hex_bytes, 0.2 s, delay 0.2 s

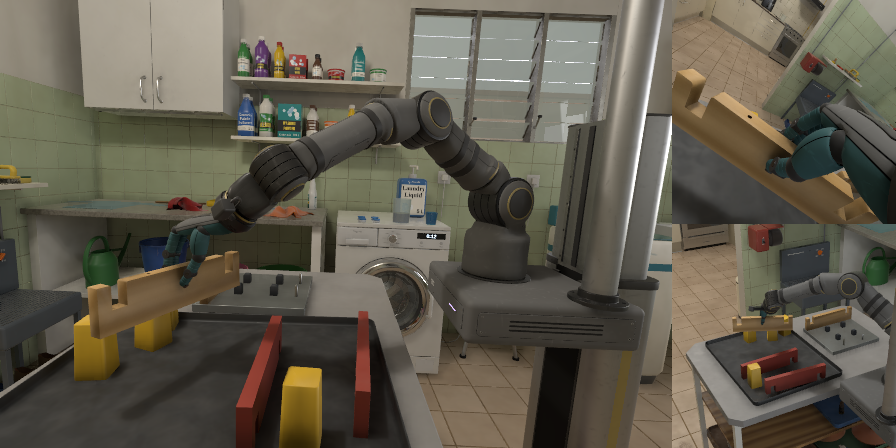R -224 167 523, -26 96 -10, -88 -19 45, 14, tips 12 30 105, 18 57 107, 2 56 109. Base. Camera 325, 1 15 99, 100 -4 0

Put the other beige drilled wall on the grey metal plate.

58C89079D8C181874EFEE800800800800800800800800800800800800
